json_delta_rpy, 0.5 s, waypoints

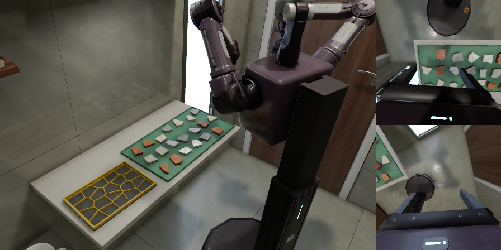R 355 -367 313, 0 0 -100, 0 -100 0, 110. L 375 -13 179, -1 1 -100, -22 98 1, 110. Base. Camera -572 862 908, 67 -48 -56, -56 -82 3

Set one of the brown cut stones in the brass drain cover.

{"right": {"position": {"x": 0.1, "y": 0.1, "z": -0.2}, "rotation": {"roll": -0.1, "pitch": 0.0, "yaw": 0.0}}, "left": {"position": {"x": -2.3, "y": 6.7, "z": -55.4}, "rotation": {"roll": -0.1, "pitch": -0.4, "yaw": 41.6}, "grip": 0.59}, "base": {"forward": -0.1, "left": 0.0, "turn_left": 0.0}}
